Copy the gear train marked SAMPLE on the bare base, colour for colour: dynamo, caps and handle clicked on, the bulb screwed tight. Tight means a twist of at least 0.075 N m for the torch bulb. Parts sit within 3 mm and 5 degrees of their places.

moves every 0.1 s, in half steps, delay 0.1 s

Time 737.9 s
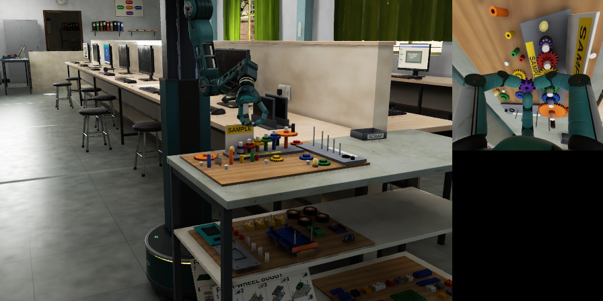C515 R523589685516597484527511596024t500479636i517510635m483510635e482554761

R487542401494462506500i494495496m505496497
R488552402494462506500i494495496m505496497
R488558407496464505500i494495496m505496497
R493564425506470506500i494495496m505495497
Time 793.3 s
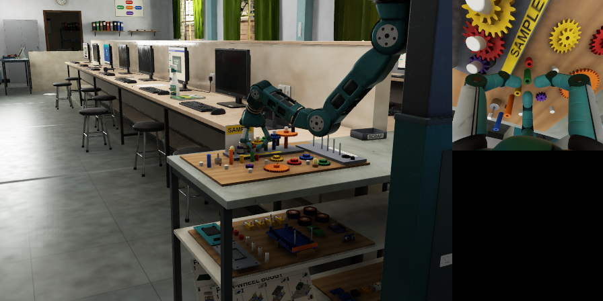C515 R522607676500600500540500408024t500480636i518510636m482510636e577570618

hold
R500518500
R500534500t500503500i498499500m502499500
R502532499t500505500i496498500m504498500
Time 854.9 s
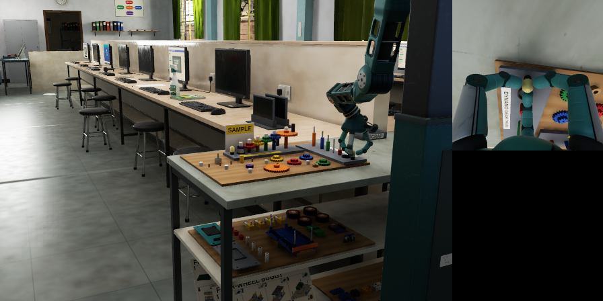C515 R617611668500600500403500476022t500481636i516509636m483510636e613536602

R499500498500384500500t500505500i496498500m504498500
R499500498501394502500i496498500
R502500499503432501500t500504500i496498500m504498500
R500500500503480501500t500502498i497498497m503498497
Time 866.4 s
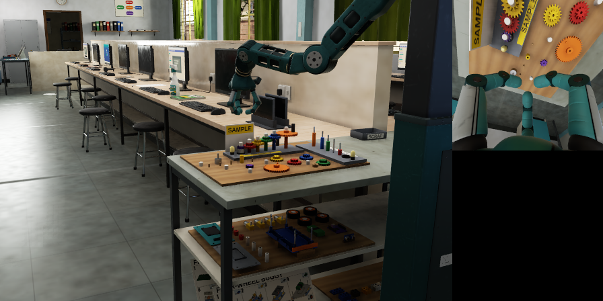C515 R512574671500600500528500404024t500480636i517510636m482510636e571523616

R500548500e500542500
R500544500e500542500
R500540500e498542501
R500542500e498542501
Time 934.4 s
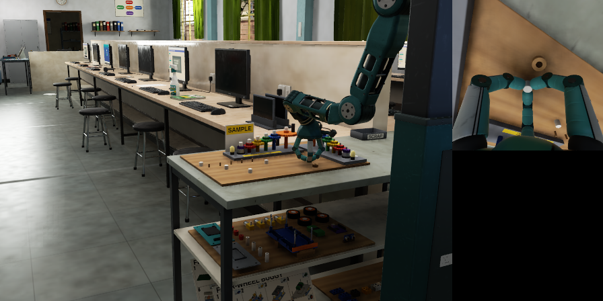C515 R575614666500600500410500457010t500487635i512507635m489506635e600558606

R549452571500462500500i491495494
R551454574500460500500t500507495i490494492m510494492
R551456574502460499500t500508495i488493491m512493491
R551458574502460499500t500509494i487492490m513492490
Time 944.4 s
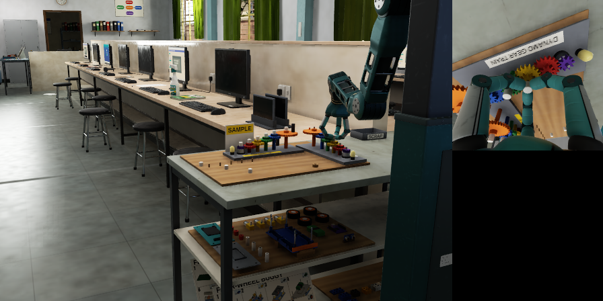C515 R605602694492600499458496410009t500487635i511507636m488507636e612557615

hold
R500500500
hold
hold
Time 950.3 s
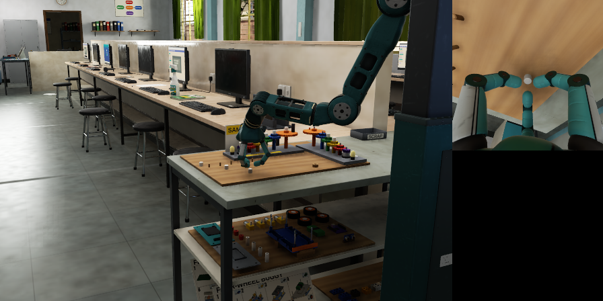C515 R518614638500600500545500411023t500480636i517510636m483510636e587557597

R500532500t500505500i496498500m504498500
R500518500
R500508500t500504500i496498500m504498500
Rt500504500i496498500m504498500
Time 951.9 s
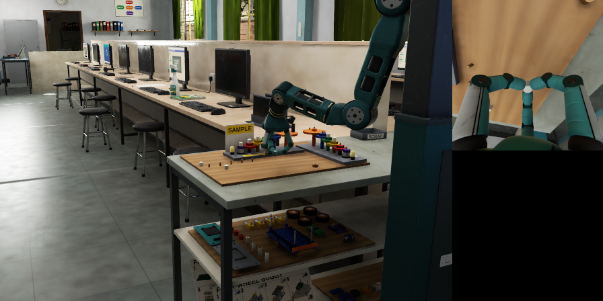C515 R546606653500600499518499402010t500487635i511507635m489507635e602561596

R602484553502530499500
R602484553501530497500
R602484553499530498500
R600486554499530498500
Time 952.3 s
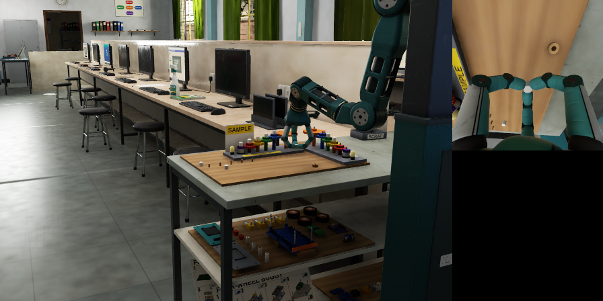C515 R567602664500600500496500400010t500487635i511507635m489507635e607561597

R600486554502530499500
R599486553502528499500
R601486552501530497500
R600488554501530497500
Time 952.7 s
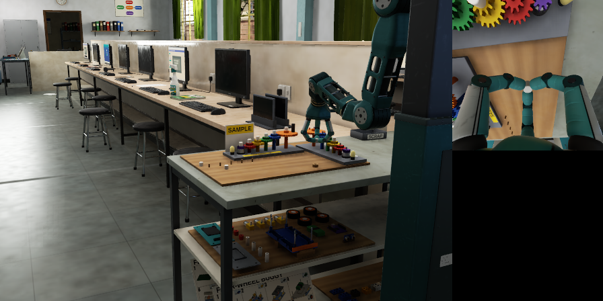C515 R588599675499600500475499403010t500487635i511507635m489507635e610561601

R596492552501528497500
R587498548502526499500
R558514531502518499500
R527530514
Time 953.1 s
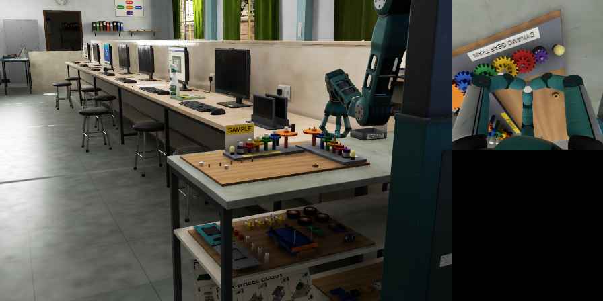C515 R607598685499600500457500410010t500487635i511507635m489507635e612560607

R507524503499502498500
R500510500
hold
R500500500502500499500
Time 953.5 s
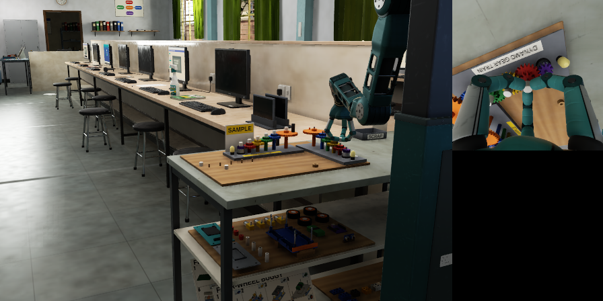C515 R609602686500600499455499411010t500487635i511507635m489507635e613560607

hold
hold
hold
R500502500499500503500
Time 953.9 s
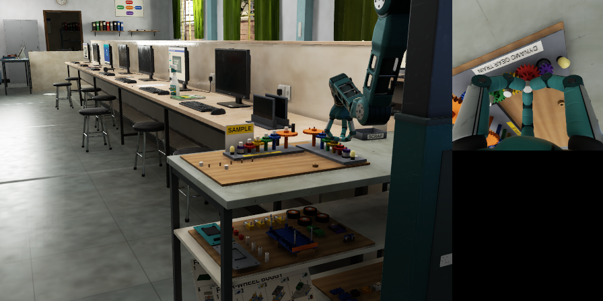C515 R609602686500600500455500411010t500487635i511507635m489507635e613560607

R500504500498500504500
R500508500
R500510500
R500512500
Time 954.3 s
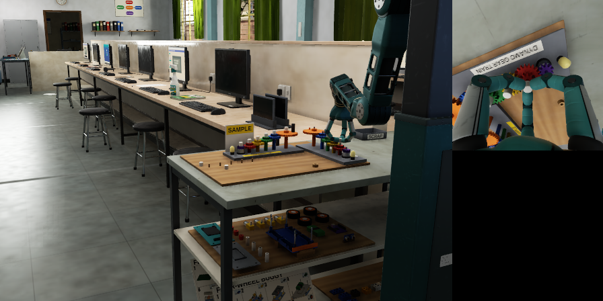C515 R609604686499600499455498411010t500487635i511507635m489507635e613560607

R500512500
R500512500
hold
hold
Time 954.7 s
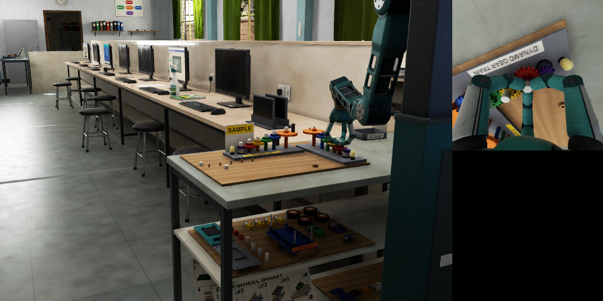C515 R609606686499600499455498411010t500487635i511507635m489507635e613560606

hold
R500510500
R500520500
R500520500
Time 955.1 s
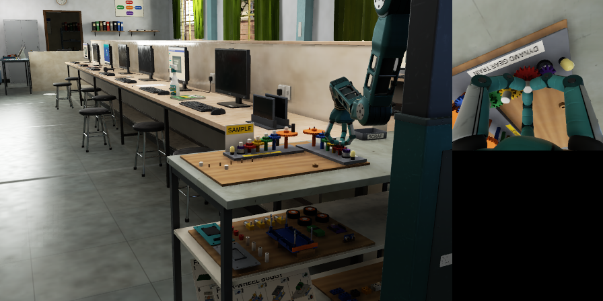C515 R609606685499600500455499411010t500487635i512507635m488507635e613560606

hold
hold
R500508500t500507496i490493493m510494493
R500502500t500502499i496497498m504498498
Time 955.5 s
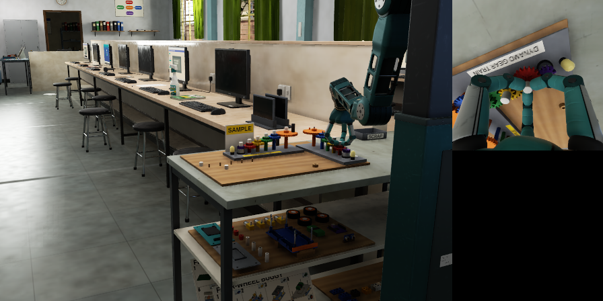C515 R609606685499600500455499411010t500487635i512507635m488507635e613560606

R500500500t500499500i500500501m500500501
Rt500498500i501501500m499501500
Rt500498500i502501500m498501500
R500496500t500498499i502501499m498501499
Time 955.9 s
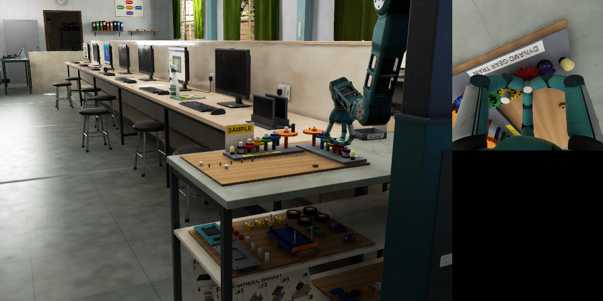C515 R609606685499600499455498411013t500485635i513507635m487508636e613560606

R500472500t500497500i503502500m498501500
R497448499i502501500
R481448495500494500500t500497501i503501501m497502501
R458464488500484500500t500498501
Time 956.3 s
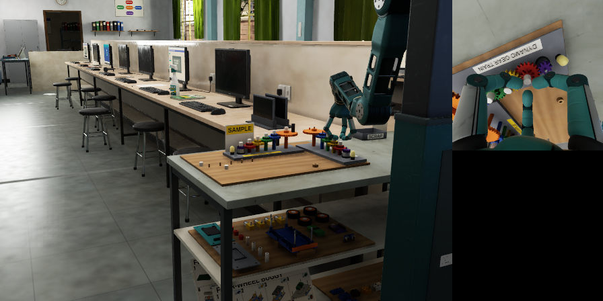C515 R608598685499600499456499410019t500482635i515509635m485509635e612559608

R427486476500474500500t500498501i502501501
R403502467500466500500
R391510465500462500500t500499501
R391512465500462500500
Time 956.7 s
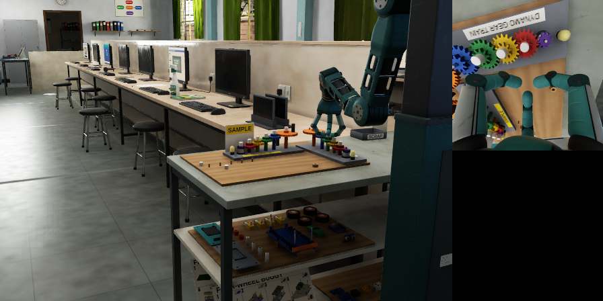C515 R590597680499600499477499403023t500480636i517510636m483510636e609560604

R390514463501462502500
R391516465499462503500
R391514465499462503500
R391514465501462502500
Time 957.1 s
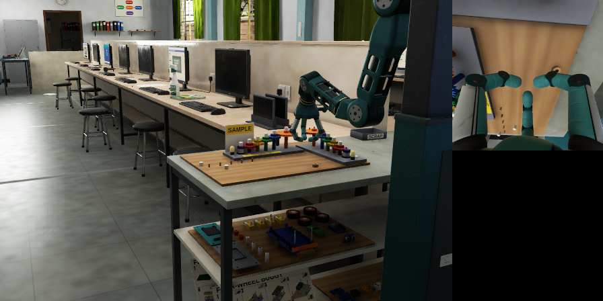C515 R567600672499600499504499400023t500480636i517510636m483510636e604560603

R390516463501462502500
R391516465500462500500
R391514465500462500500
R391514465501462502500
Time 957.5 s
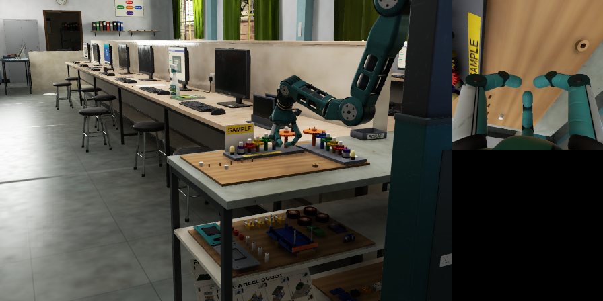C515 R544603665500600500531500405023t500480636i517510636m483510636e596558604

R391516465499462503500
R391518465499462503500
R391518465501462502500
R391518465500462500500
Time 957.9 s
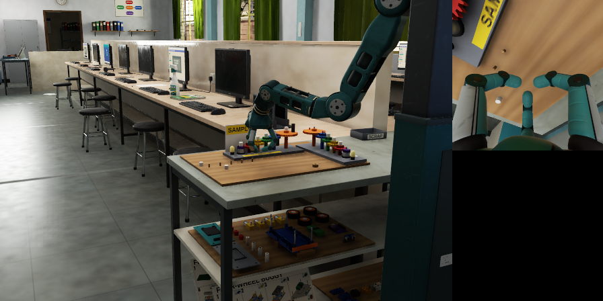C515 R521607658500600500556500417023t500480636i517510636m483510636e585554606

R392518467500462500500
R397520468499464503500
R419524474499472503500
R446524483501482502500
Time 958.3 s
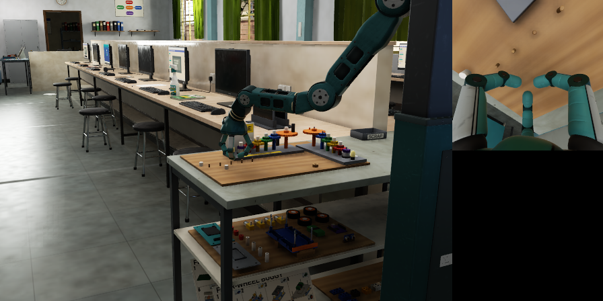C515 R501611651501600500574499433023t500480636i517510636m483510636e571546609

R474516492501490502500
R492506498
hold
hold
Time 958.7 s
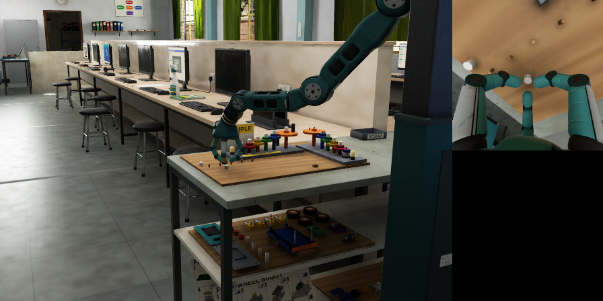C515 R497613650500600500577500437023t500480636i517510636m483510636e568543609

hold
hold
R500518500
R500532500t500503500i498499500m502499500
R500530500t500505500i496498501m504498501
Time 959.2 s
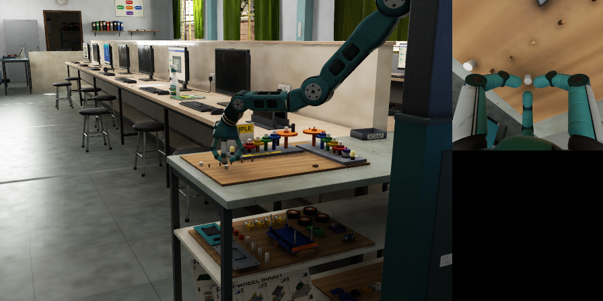C515 R497616650500600500577500437023t500480636i517510636m483510636e568543610

R500518500t500505500m504498500
R500510500t500504500i496498500m504498500
Rt500504500i495497500m505497500
Rt500504500
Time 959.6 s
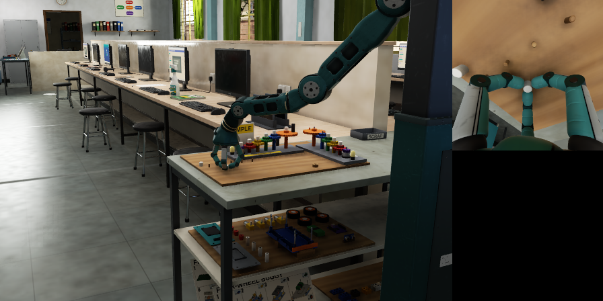C515 R497619650500600500577500437013t500485636i513508637m487508636e567542610

R500496500t500501499i497498498m503498498
R500476500t500505495i491495492m508495492
R504456502500502500500t500509492i486492487m513492487
R525454506500510500500t500510492i486492488m514492488
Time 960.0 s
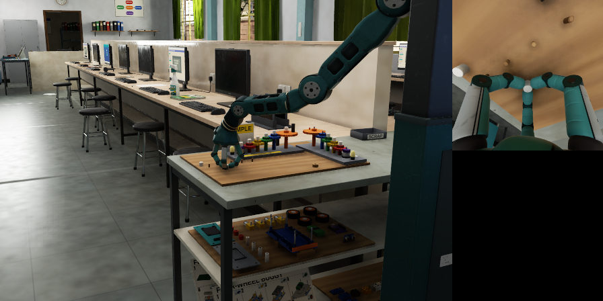C515 R497616651500600500577500436010t500487636i512507636m489507636e569544609

R553466510500518500500
R580478517499524498500t500509494
R598482523499530498500
R607486527500534500500
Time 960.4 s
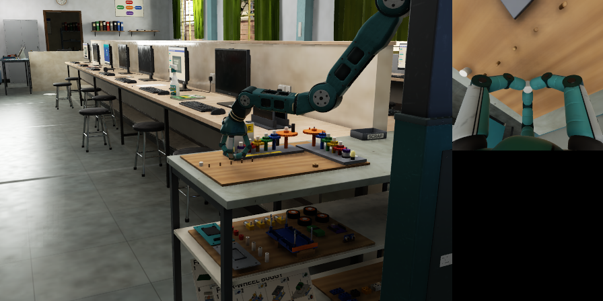C515 R509609653500600500568500427010t500487635i512507636m489507635e580552606

R607488527500536500500
R606488525499536498500
R606488525499534498500
R607488527499534498500
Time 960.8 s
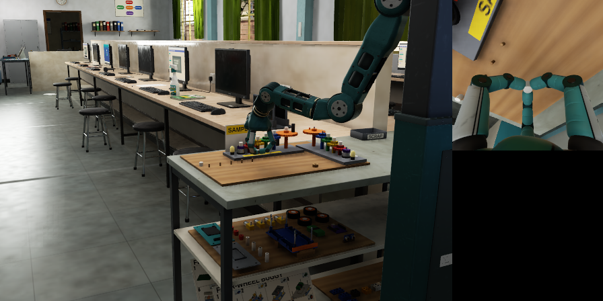C515 R531606658499600500547500412010t500487635i512507636m489507635e594558602

R606490525501534497500
R606490525501534497500
R606490525499534498500
R606490525499536498500
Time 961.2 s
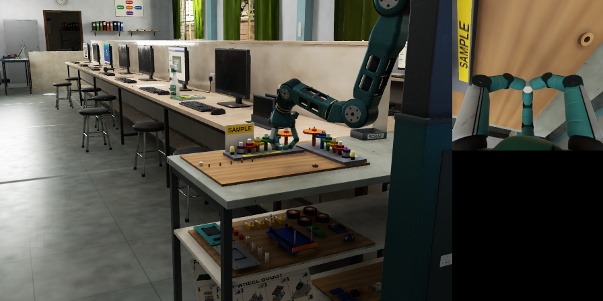C515 R553604663499600500525500403010t500487635i512507636m489507635e603561599

R606490525501536497500
R606490525501534497500
R606490525499534498500
R606490525500534500500
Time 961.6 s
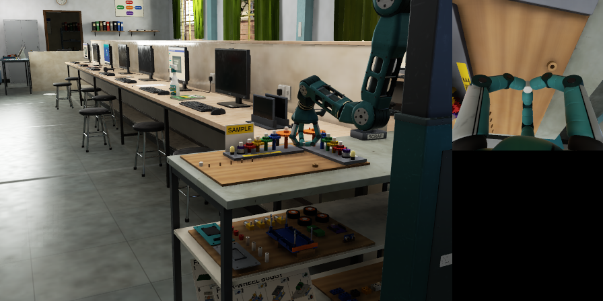C515 R575602668499600500500500400010t500487635i512507636m489507635e609562596

R606492525500534500500
R606492525501534497500
R604494526501534497500
R599496525501532497500
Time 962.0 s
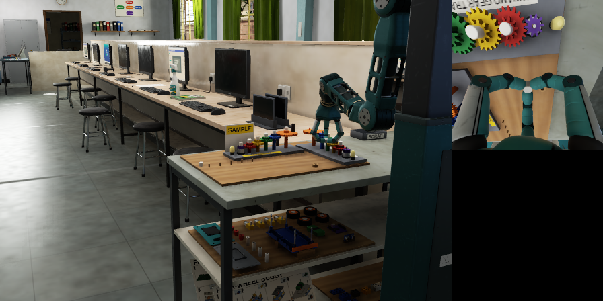C515 R597600673499600500475500403010t500487635i512507636m489507635e613562596

R589500521499528498500
R559516513501520497500
R527532507
R505528501
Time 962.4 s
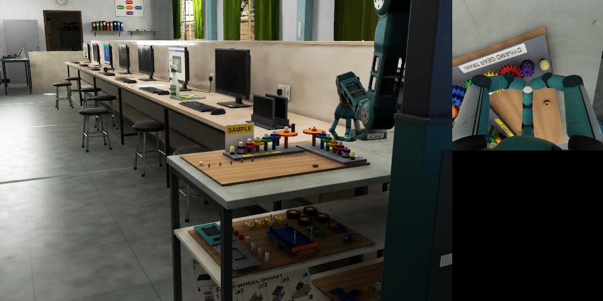C515 R613602677500600500459500409010t500487635i512507636m489507635e615562597

R500510500500500500500
hold
hold
R500500500
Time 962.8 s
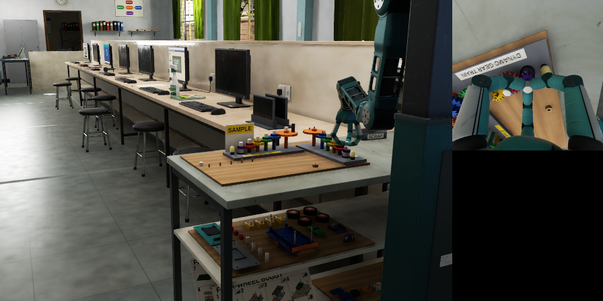C515 R613604677500600500459500409010t500487635i512507636m489507635e615562597

R500502500500500504500
R498504501501500509500
R498508501501500509500
R500510500
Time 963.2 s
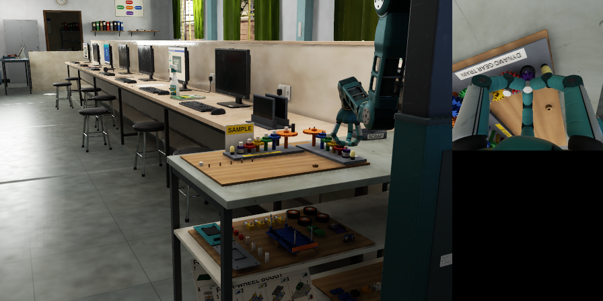C515 R613605677496600500459498409010t500487635i512507636m489507635e615562597

R500512500
R500512500
R500512500
R500500500
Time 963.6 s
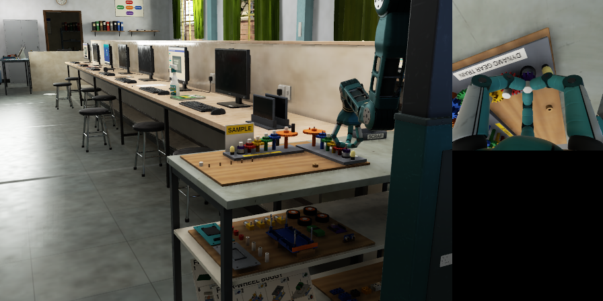C515 R613607677495600500459498409010t500487635i512507636m489507635e615562596

hold
hold
hold
hold
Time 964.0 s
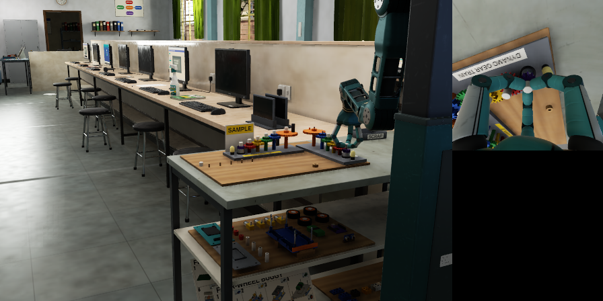C515 R613606677495600500459498409010t500487635i512507636m489507635e615562596

hold
hold
hold
hold
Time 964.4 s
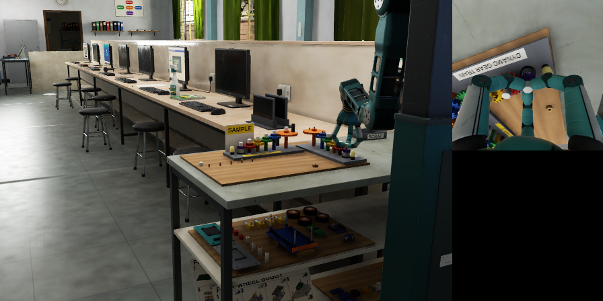C515 R613606677495600500459498409010t500487635i512507636m489507635e615562596

R500504500
R500510500
R500510500
hold
hold
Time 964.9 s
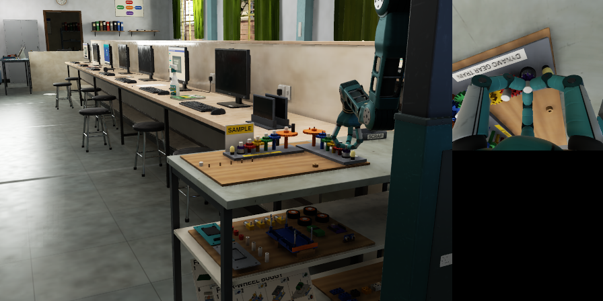C515 R613608677495600500459498409010t500487635i512507636m489507635e615562596

hold
R500512500
R500520500t500508495
R499520498
R500518500
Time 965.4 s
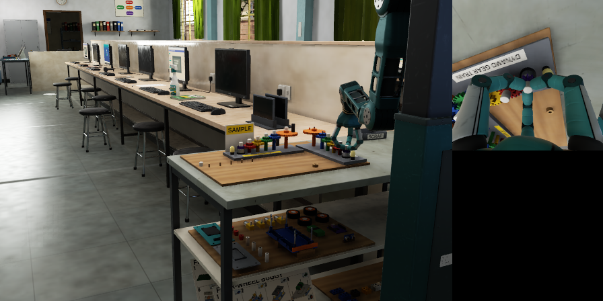C515 R613608677495600501459499409010t500487635i512507635m489507635e615562596

hold
Rt500509494
R500514500t500507496i489494493m510494493
R500508500t500502499i496498498m504498498
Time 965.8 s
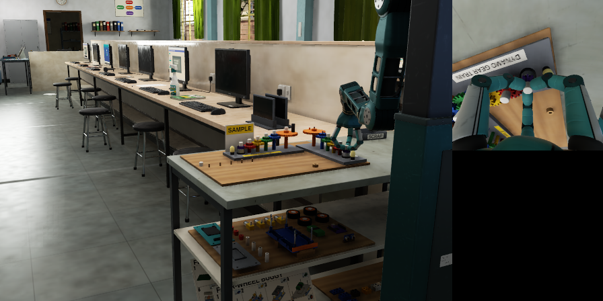C515 R613609677495600501459499409010t500487635i512507634m488507635e615562596

R500502500t500499500i500500501m500500501
R500500500t500498500i501501500m499501500
Rt500498500i502501500m498501500
Rt500497500i502501499m498501499
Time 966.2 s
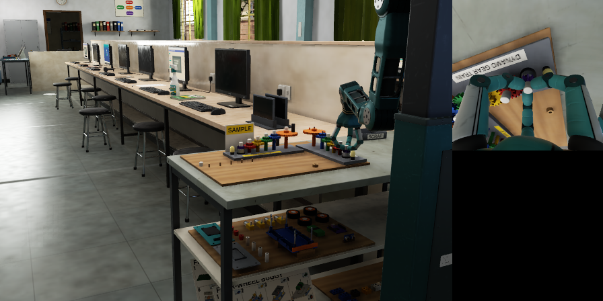C515 R613608677495600500459498409013t500485635i513508635m487507635e615562596

R500496500t500497500i502501500m498501500
R500474500m498501500
R496452500t500498501i502501501m498501501
R468448498500492500500t500498501i502501501m498501501
